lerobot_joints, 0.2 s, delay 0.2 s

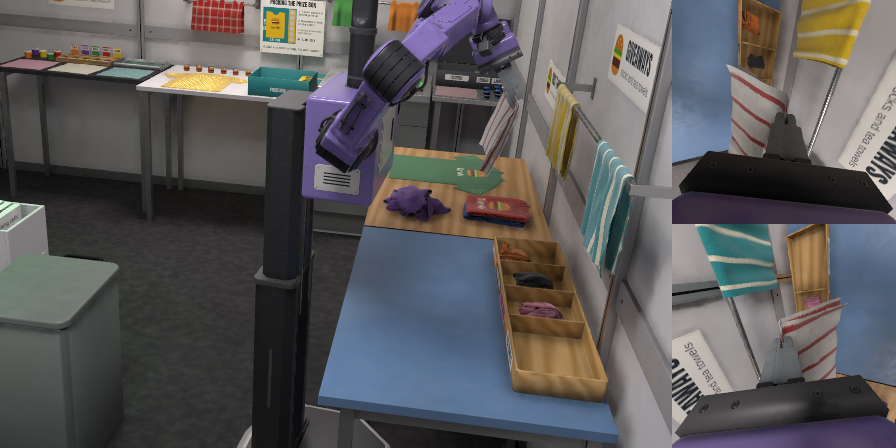R joints 150 43 80 112 -30 -108 8, 415 -113 1376, 52 5 -85, -85 -8 -52, 3. L joints 156 33 78 109 -26 -111 23, 396 82 1378, 52 6 -85, 85 8 52, 3. Torso joints 840. Base. Camera 381 -1810 1709, -18 91 -37, 97 22 6
{"right_j1.pos": 150.4, "right_j2.pos": 42.9, "right_j3.pos": 80.4, "right_j4.pos": 111.7, "right_j5.pos": -30.5, "right_j6.pos": -108.5, "right_j7.pos": 7.9, "right_grip.pos": 3, "left_j1.pos": 155.6, "left_j2.pos": 33.3, "left_j3.pos": 77.9, "left_j4.pos": 109.2, "left_j5.pos": -25.6, "left_j6.pos": -111.2, "left_j7.pos": 22.9, "left_grip.pos": 3, "t1.pos": 839.7, "forward.pos": 0.0, "left.pos": 0.0, "turn_left.pos": 0.0}

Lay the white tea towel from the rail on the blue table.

{"right_j1.pos": 147.9, "right_j2.pos": 45.3, "right_j3.pos": 77.6, "right_j4.pos": 119.3, "right_j5.pos": -32.9, "right_j6.pos": -103.9, "right_j7.pos": 9.3, "right_grip.pos": 4, "left_j1.pos": 152.7, "left_j2.pos": 35.3, "left_j3.pos": 76.0, "left_j4.pos": 117.1, "left_j5.pos": -28.6, "left_j6.pos": -105.2, "left_j7.pos": 24.6, "left_grip.pos": 4, "t1.pos": 839.6, "forward.pos": 0.2, "left.pos": 0.0, "turn_left.pos": 0.0}
